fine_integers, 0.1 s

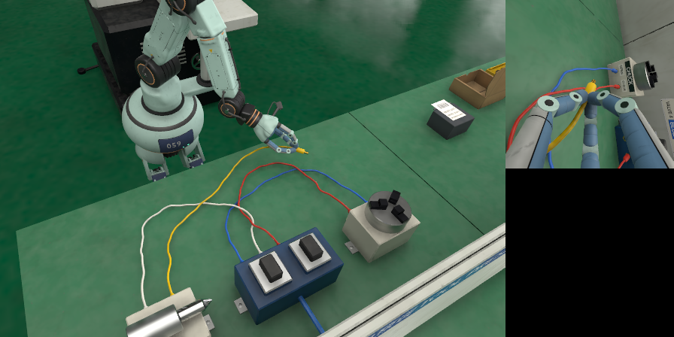R 426 297 126, 63 60 -49, 78 -47 42, 1, tips 0 -11 147, 5 2 145, -8 6 147. Base. Camera 1093 -252 951, -58 34 -74, 48 88 3
42606,29718,12576,-20942,-15464,-15137,123,0,-1109,14679,470,206,14522,-753,597,14682,0,0,0

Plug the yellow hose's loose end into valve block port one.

46241,26039,12114,-22381,-13932,-16058,0,0,-542,14342,12,6,14213,-38,72,14234,15,0,2
